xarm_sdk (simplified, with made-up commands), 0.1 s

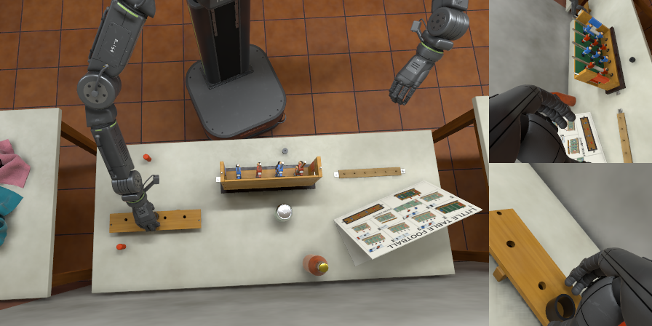R 505 -502 701, 0 1 -100, 100 -10 0, 42, tips 13 12 105, 18 68 106, 4 65 106, -10 66 102, -22 69 93. L 502 320 991, 33 9 -94, -26 97 0, 50, tips 13 -8 105, 18 -71 105, 3 -71 105, -11 -71 102, -23 -73 92. Base. Camera 707 -250 1946, -20 8 -98, 40 92 0
right.set_servo_cartesian([504.6, -501.7, 701.1, -179.9, -0.4, 84.3])
right.set_gripper_position(444)
right.move_thumb(12.9, 11.9, 104.6)
right.move_index(17.6, 68.3, 105.8)
right.move_middle(3.7, 64.9, 105.6)
right.move_ring(-10.1, 65.9, 101.9)
right.move_little(-22.4, 69.0, 93.0)
left.set_servo_cartesian([501.8, 320.1, 990.5, -179.9, 19.8, -164.9])
left.set_gripper_position(527)
left.move_thumb(12.6, -8.2, 104.6)
left.move_index(17.9, -70.8, 105.4)
left.move_middle(3.0, -70.8, 104.9)
left.move_ring(-10.8, -71.1, 102.3)
left.move_little(-22.8, -72.7, 92.0)
base.move(0.0, 0.0, 0.0)

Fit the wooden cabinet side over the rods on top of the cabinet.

right.set_servo_cartesian([503.8, -502.3, 690.6, -180.2, -0.4, 84.3])
right.set_gripper_position(355)
right.move_thumb(12.9, 15.9, 104.6)
right.move_index(17.6, 63.2, 105.8)
right.move_middle(3.7, 58.9, 105.6)
right.move_ring(-10.1, 60.9, 101.9)
right.move_little(-23.5, 75.0, 91.3)
left.set_servo_cartesian([501.5, 320.1, 990.7, -179.8, 19.9, -164.9])
left.set_gripper_position(534)
left.move_thumb(12.3, -7.6, 104.8)
left.move_index(17.9, -71.1, 105.5)
left.move_middle(3.8, -70.3, 104.7)
left.move_little(-22.7, -72.7, 92.0)
base.move(0.2, 0.0, 0.0)
